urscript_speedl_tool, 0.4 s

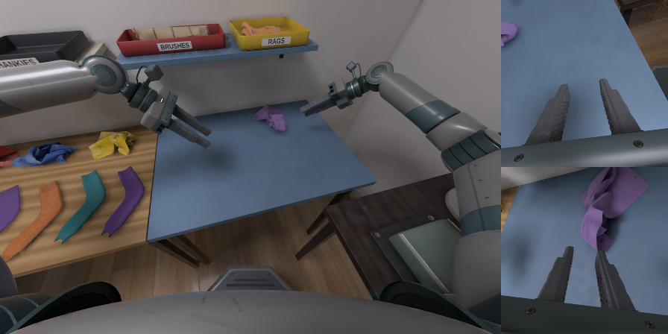R 237 418 630, -74 64 22, 67 65 35, 33. L -141 357 397, 66 75 6, 9 0 -100, 44. Base. Head 0 52. Camera 547, 0 79 62, 100 0 0

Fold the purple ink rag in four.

speedl(in_tool([0.048, 0.062, 0.091, 0.29, 0.08, 0.11]), a=5) # right
rq_move(190) # right
speedl(in_tool([0.000, 0.000, 0.000, 0.00, 0.00, 0.00]), a=5) # left
rq_move(166) # left
set_base([0.000, 0.000, 0.000])
set_head([0.00, 0.00])
